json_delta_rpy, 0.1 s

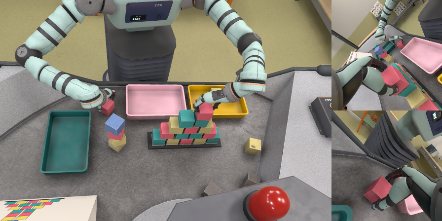R 387 -223 49, 0 0 -100, -73 68 0, 68, tips 13 -1 104, 17 79 106, 4 79 105. L 606 109 259, -3 0 -100, 17 98 -1, 45, tips 13 -11 105, 18 -68 106, 3 -69 105. Base. Camera 1037 -256 1031, -49 24 -84, 25 96 13

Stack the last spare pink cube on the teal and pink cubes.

{"right": {"position": {"x": -0.1, "y": -0.1, "z": -2.8}, "grip": 0.71, "thumb": {"thumb_x": 0.0, "thumb_y": 2.3, "thumb_z": 0.0}, "index": {"index_x": 0.0, "index_y": -2.2, "index_z": 0.0}, "middle": {"middle_x": 0.0, "middle_y": -2.3, "middle_z": 0.0}}, "left": {"position": {"x": -0.3, "y": 0.1, "z": -1.7}, "rotation": {"roll": 0.0, "pitch": 0.1, "yaw": 0.0}, "grip": 0.37, "thumb": {"thumb_x": 0.0, "thumb_y": 2.3, "thumb_z": 0.6}, "index": {"index_x": -0.2, "index_y": -1.0, "index_z": 0.2}}}
